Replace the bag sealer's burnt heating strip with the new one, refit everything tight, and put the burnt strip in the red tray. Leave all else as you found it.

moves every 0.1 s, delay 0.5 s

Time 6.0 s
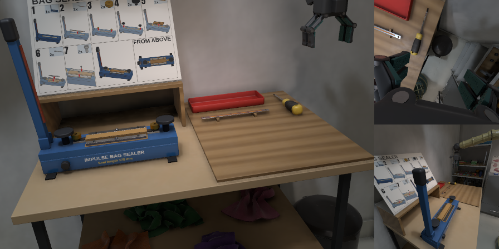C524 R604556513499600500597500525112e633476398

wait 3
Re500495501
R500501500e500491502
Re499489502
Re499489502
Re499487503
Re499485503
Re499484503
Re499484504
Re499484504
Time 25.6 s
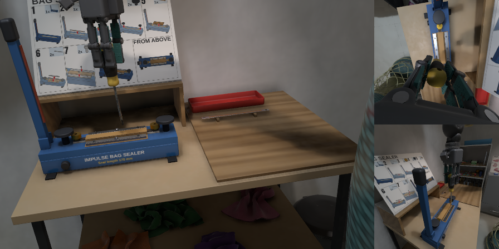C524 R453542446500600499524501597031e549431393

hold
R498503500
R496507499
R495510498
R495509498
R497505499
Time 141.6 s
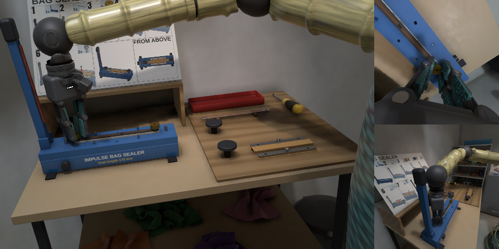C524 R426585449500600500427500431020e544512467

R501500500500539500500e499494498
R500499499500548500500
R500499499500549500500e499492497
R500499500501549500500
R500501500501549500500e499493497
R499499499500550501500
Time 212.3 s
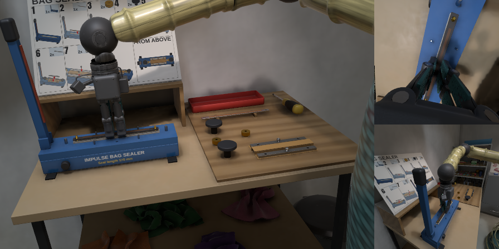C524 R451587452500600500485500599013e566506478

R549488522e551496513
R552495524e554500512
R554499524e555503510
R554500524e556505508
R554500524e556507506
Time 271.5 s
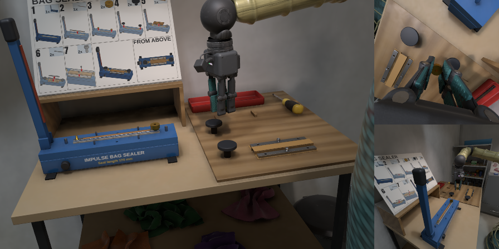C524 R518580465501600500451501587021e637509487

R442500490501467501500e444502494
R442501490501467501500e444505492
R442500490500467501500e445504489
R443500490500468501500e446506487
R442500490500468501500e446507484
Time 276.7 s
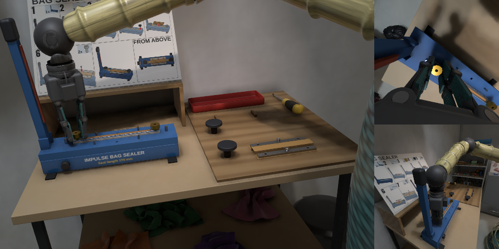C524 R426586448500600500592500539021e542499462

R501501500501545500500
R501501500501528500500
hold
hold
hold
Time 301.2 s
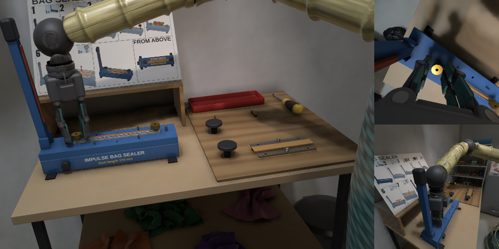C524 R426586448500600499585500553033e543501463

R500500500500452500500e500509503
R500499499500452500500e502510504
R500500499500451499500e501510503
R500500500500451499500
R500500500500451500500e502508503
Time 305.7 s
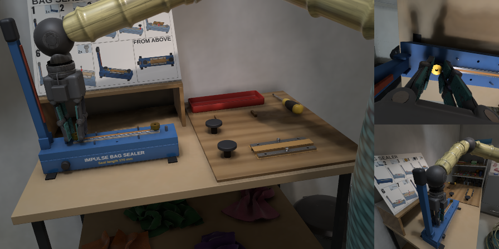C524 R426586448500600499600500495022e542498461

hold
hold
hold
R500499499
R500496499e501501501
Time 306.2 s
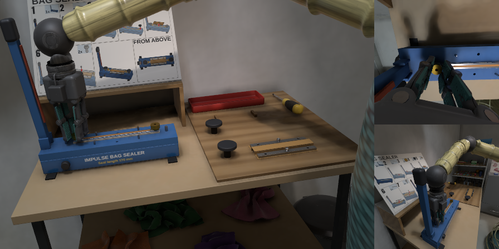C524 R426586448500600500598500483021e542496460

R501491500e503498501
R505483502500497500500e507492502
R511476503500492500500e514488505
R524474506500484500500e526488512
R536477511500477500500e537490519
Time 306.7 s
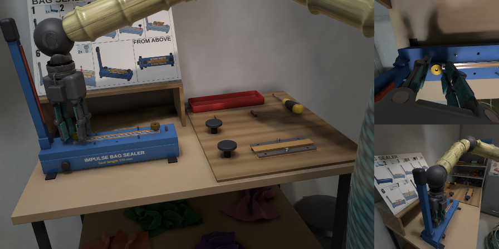C524 R426586448500600500598500481035e542496460

R545484515500470500500e545493523
R550492516500466499500e549499525
R553497517499464499500e552503525
R554499518499463499500e553506523
R555500518500463499500e554508521
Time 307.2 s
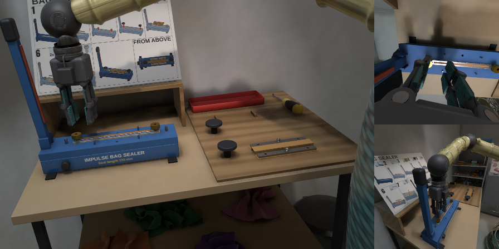C524 R434575451500600500600500499035e549492463

R555500517500463499500e554509518
R555500517500463498500e554510516
R555502517500463498500e554514514
R553507517499464499500
R550513517499466499529
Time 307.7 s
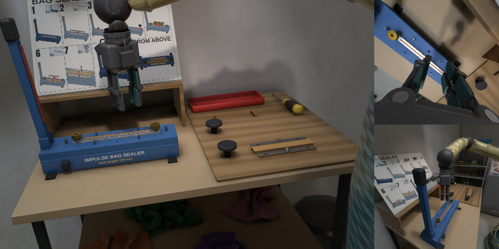C524 R462571460499600500580501561035e576491477

R544519515500470499500e543517506
R538524512500474499500e536520505
R528521508500481499500e527518504
R517514505500488499500
R507507502
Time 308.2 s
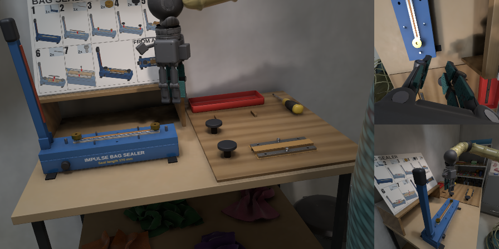C524 R492573470499600500523500597035e607497486

R502502500
hold
hold
hold
hold
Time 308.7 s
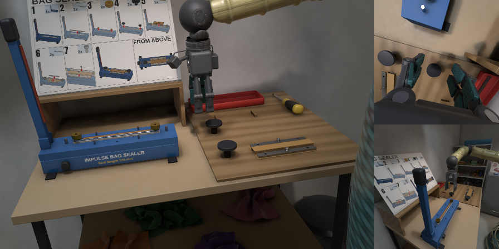C524 R507583475500600500485500599064e625506488

R502503500500500502500
R506507501500500504500
R511513502499500508500
R514518502498500511500
R514520502499500510500
R511519501499500508500
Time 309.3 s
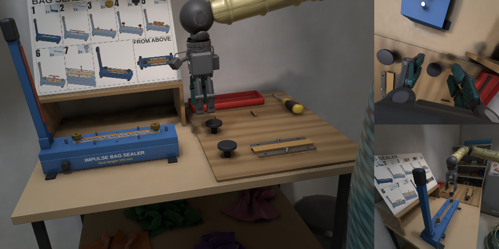C524 R508583475500600500485500599064e625506488

R506517500499499505500
R503514500e507510500
R501509500500500501500e502509501
R500505499e501503500
R500502499e499500500
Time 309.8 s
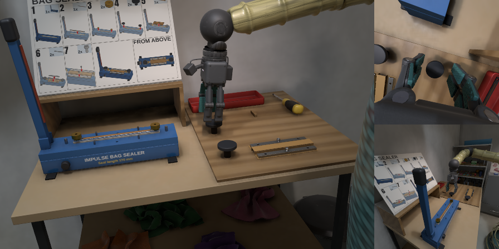C524 R513591477486599498485500599064e639513488

hold
hold
hold
R499500500500500500460
R499500499500500500460
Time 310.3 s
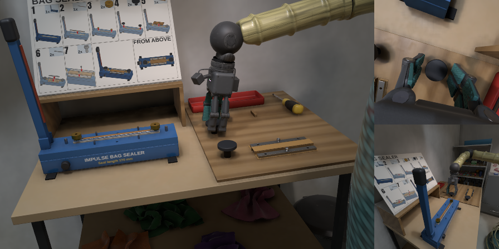C524 R515598477481598497485500599064e644518488

R500500499500500500460
R500499500500500500490
R500499500500500500490
R500499499500500500490
R500500499
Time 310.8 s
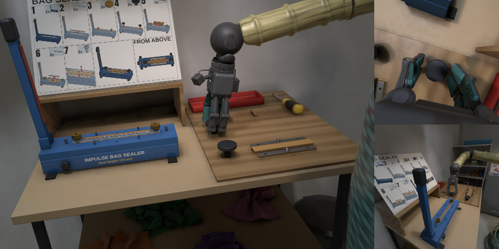C524 R515598477481598497485500599060e644518488

hold
hold
hold
hold
R500495500
R499490499
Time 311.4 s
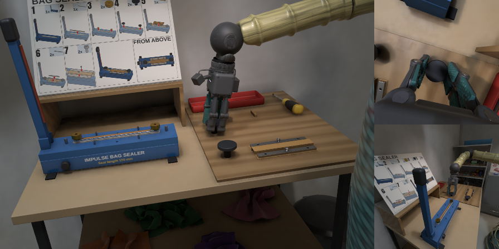C524 R515598477481598497485500599045e644518488

R494481498
R487473496
R476467492e478484501
R466464489e467483502
R459464488e459479501
R455465487e456479500
R452472485e452482499
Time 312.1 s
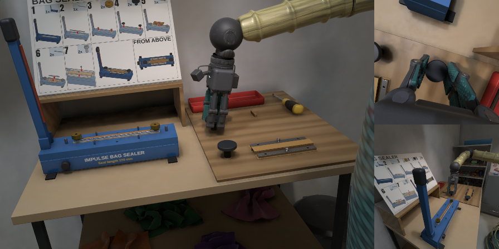C524 R514593476481598497485500599045e643516488

R449480484e448485497
R446490484e445488495
R444497484e444493494
R443499483e443497492
R443500483e443498489
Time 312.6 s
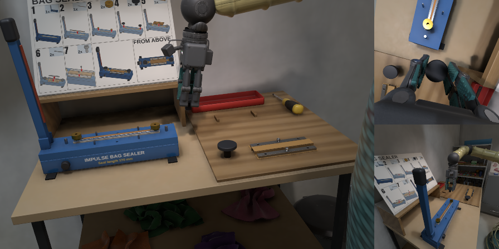C524 R496574471481598497485500599045e625505488

R442500483e443498486
R443500483e444501484
R443502483e444502481
R444505483e446504479
R449511485e451509480
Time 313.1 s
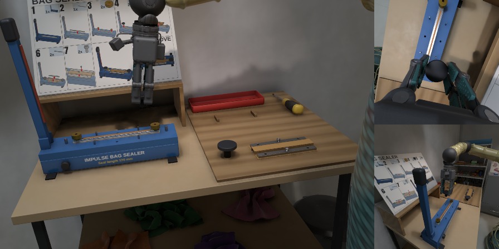C524 R466569462482598497485501599045e594500485

R456517487e458513482
R468518491e470513487
R481515496e482511493
R492508499
hold
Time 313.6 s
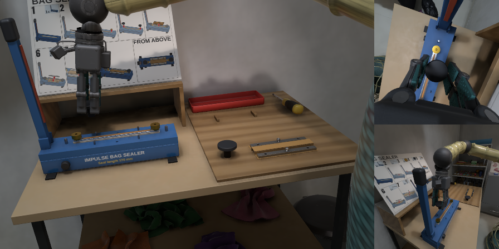C524 R434570452482598496485501599045e562500474

hold
hold
hold
hold
hold
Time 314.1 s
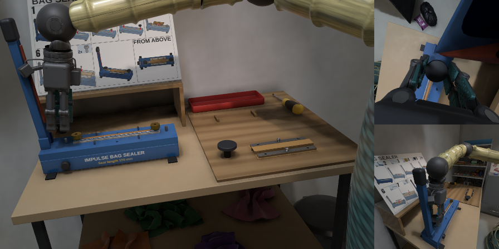C524 R419577447481598497485500599045e547506468

hold
R501502500
R501504500
R501507500
R501509500
R500510500
R500508500
R500505499
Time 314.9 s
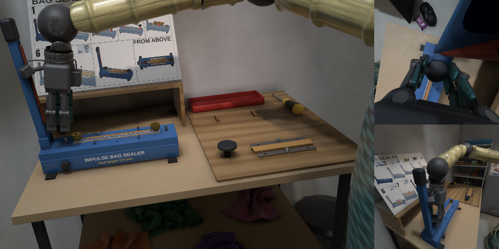C524 R419578448481598497485500599045e548506468

R499505500501500500500
hold
hold
hold
R500501500
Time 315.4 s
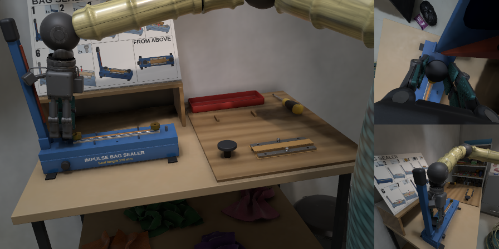C524 R419582448481598497485500599045e548508468

R500503500
R499505500
R499507500
R499508500
R499510500e500508502
R499512500
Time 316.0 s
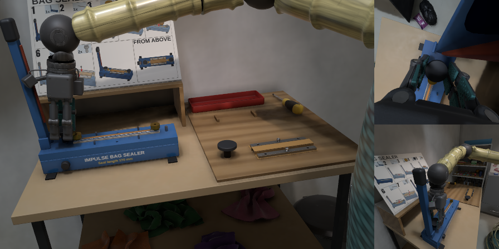C524 R419583447482598497485500599045e547508468

hold
R499512501
hold
hold
R499510500
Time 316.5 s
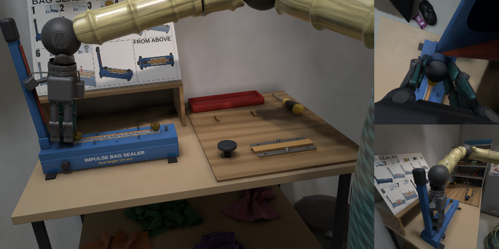C524 R419585447481598498485500599045e547509469

R499508500
R499505500
R499501500
R499499500
R499497500
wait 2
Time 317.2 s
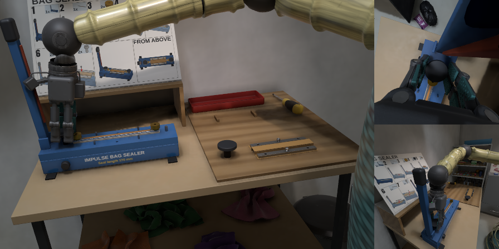C524 R420585447481598496485501599045e547510469

R499498500
R499500500501500500517
hold
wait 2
R500499500
R500496500
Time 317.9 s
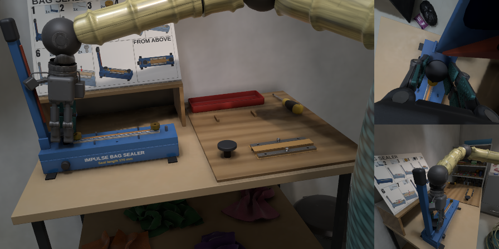C524 R420585447481598496485501599045e548509469

R501492500
R504484499e504494501
R509478499500500499500e508490502
R520476498e517485506
R532478496501500498500e526484510
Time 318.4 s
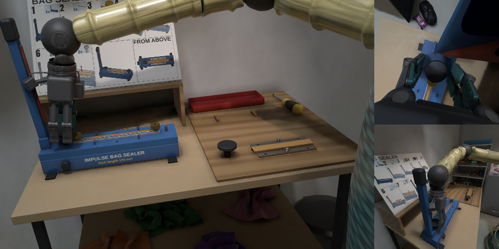C524 R419585448481598497485500599062e547509469

R544485495501500497500
R551492495500500496500
R555497495499500496500e541490515
R556499495500500496500e542494515
R556501495500500496500e542494513
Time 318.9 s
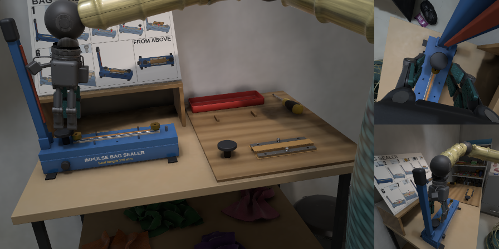C524 R426575447482598498485500599062e552504470

R556501494500500496500e542495511
R556501494500500495500e542496510
R556500495500500495500e542496508
R556500495500500495500e543497507
R556502494500500496500e543500506
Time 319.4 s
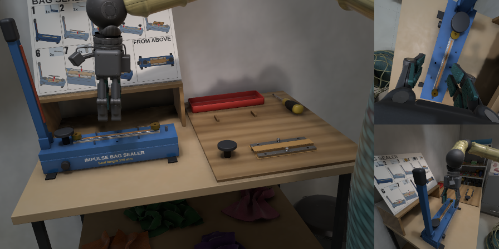C524 R454571445487599499485499599062e573497478

R554507494500500496500e541503505
R551513495500500496503e538506504
R545520496500500496500e532510504
R539525496500500496500e527512505
R528521497
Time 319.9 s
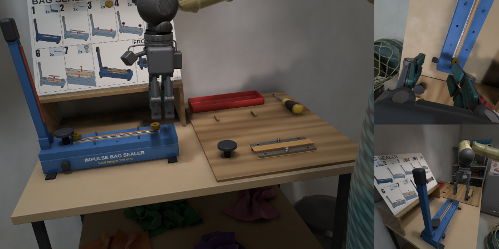C524 R485571442494600500485499599062e598494483

R517514498
R508507499
hold
R500500499500500499500
hold
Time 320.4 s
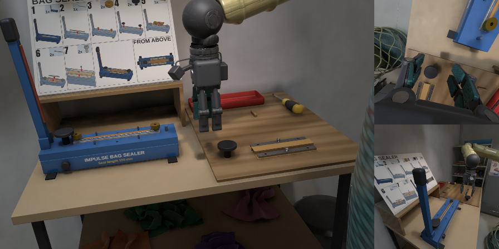C524 R510581440499600501485499599065e618498486

hold
hold
R502503500
R505507501
R510513501
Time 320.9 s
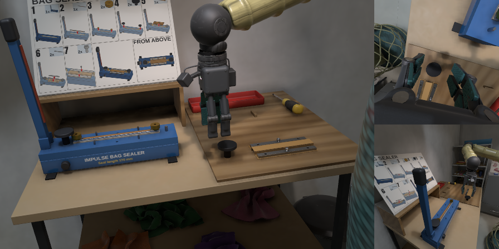C524 R514584439500600501485499599065e621500487

R513517501
R512519501499500500500e511514503
R509518501
R505516501
R502513500
R501509499
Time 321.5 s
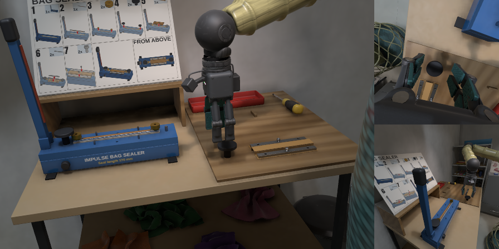C524 R517588440500600501485499599065e623501487

R500505499
hold
hold
R500500500500500500460
R500500500500500500460
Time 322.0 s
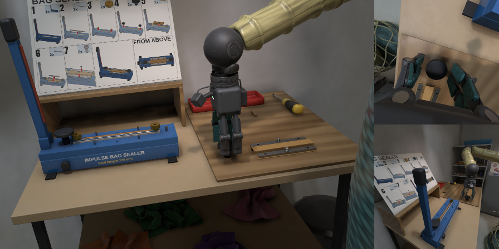C524 R520597440500600500485500599065e626506488

R500500500500500500460
R499500499500500500460
R499500499500500500490
R500500500500500500490
R500500500500500500490
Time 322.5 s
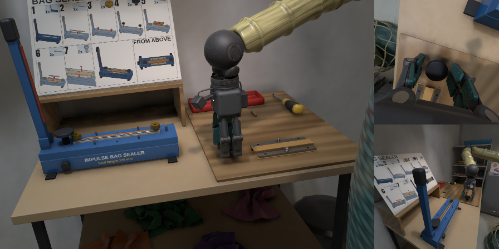C524 R520598440500600500485500599053e626507488

hold
hold
hold
hold
R500496500
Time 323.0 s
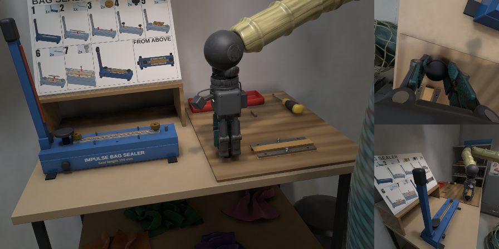C524 R520598440500600500485500599045e626507488

R500490500
R496482501e502495499
R491474503e498491498
R483467507e490485496
R475462511e486483496
R469461514e479482495
R464464516e473483495
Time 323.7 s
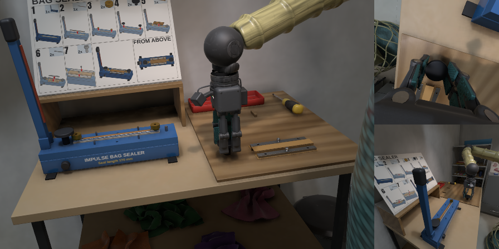C524 R520595441500600500485500599045e626506488

R459475518e469488496
R456487520e464494497
R457504519e464501499
R461515517e466507500
R473517513e475508500
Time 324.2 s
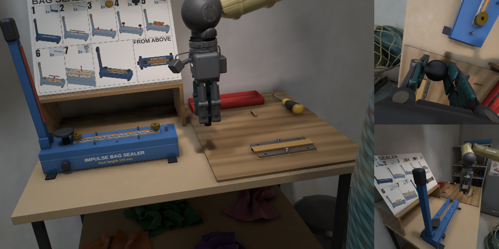C524 R507575446500600499485501599045e620498486

R484514508e485506500
R493508503e493504500
hold
hold
hold
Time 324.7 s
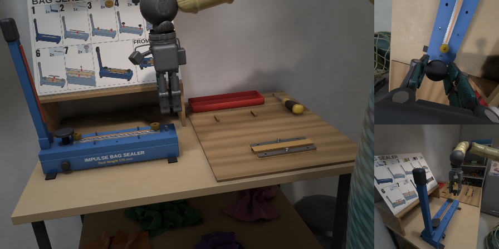C524 R485574456501600499485501599045e601496485

R500502500
R500505499
R500508499
R500509499
R500509499
R500508499
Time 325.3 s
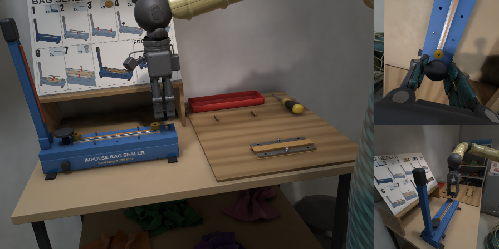C524 R482577457500600500485500599045e597498485

R500506500
R500507500
hold
hold
R500504500
